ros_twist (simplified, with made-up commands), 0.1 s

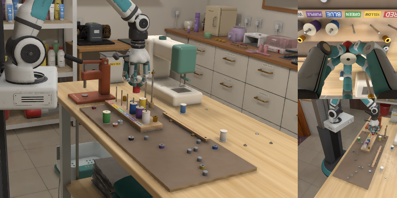R 490 152 958, 1 0 -100, 60 80 0, 27, tips 0 -18 147, 18 -6 147, 13 18 147, -13 19 147, -18 -6 147. Camera 179 -1447 1410, 21 93 -31, 98 -21 5

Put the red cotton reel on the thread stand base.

twist: {linear: {x: -0.125, y: 0.210, z: 0.030}, angular: {x: 0.00, y: 0.00, z: 0.00}}
gripper: {position: 0.012}
thumb: {thumb_x: 0.000, thumb_y: 0.000, thumb_z: 0.000}
index: {index_x: 0.000, index_y: 0.000, index_z: 0.000}
middle: {middle_x: 0.000, middle_y: 0.000, middle_z: 0.000}
ring: {ring_x: 0.000, ring_y: 0.000, ring_z: 0.000}
little: {little_x: 0.000, little_y: 0.000, little_z: 0.000}
